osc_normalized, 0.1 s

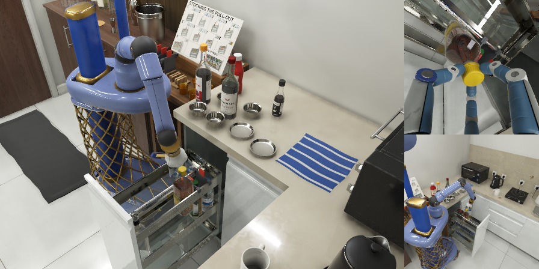R 452 -243 387, 5 30 -95, 21 93 30, 30, tips 0 -21 145, 20 11 146, -22 12 146. Base. Camera 980 -1163 1480, -33 69 -65, 90 43 1

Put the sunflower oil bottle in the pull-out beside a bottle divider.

[0.000, -0.001, -0.139, 0.000, 0.000, 0.000, 0.79, 0.000, 0.000, 0.000, 0.000, 0.000, 0.000, 0.000, 0.000, 0.000, 0.000, 0.000, 0.000]
